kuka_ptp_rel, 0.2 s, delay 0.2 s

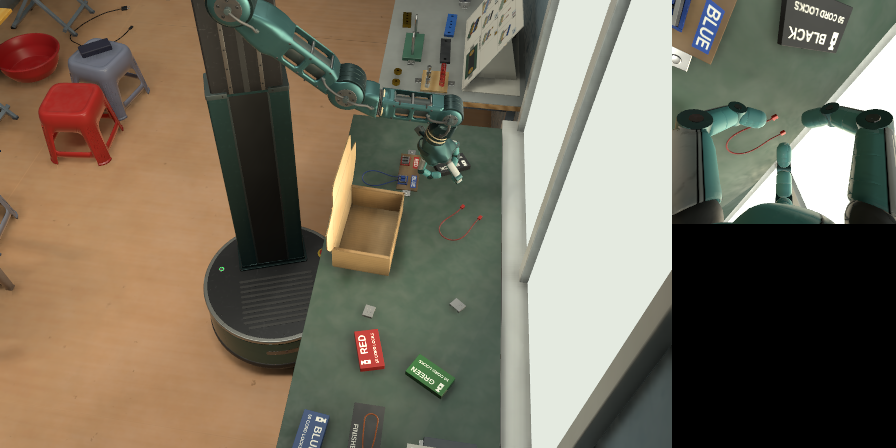R joints -75 41 43 3 -100 -2, 202 521 889, 3 41 -91, 23 88 40, 44, tips 0 -31 136, 26 15 136, -26 15 136. Torso joints 790. Base. Camera 1392 4 2180, -64 10 -76, 18 98 -2

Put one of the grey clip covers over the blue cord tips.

PTP_REL {A1 -0.35, A2 -0.40, A3 0.98, A4 -0.07, A5 -0.49, A6 0.41}
GRIP(43.8)
SET_base({forward 38.7, left 0.1, turn_left 0.22})
